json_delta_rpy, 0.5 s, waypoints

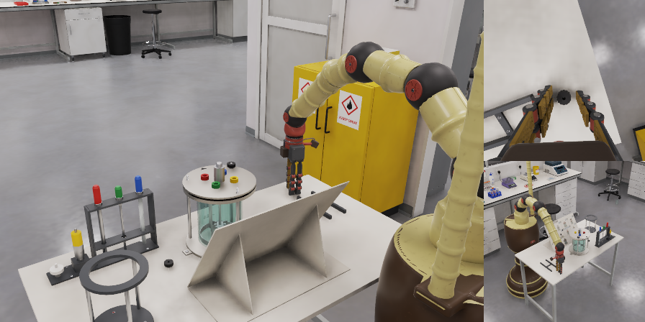R 756 -114 23, -1 0 -100, 94 -33 -1, 44. Base. Camera -375 920 810, 74 -53 -41, -58 -82 1

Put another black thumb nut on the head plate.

{"arm": {"position": {"x": -0.7, "y": -0.2, "z": 0.3}, "rotation": {"roll": 0.0, "pitch": 0.1, "yaw": 0.0}, "grip": 0.00}}
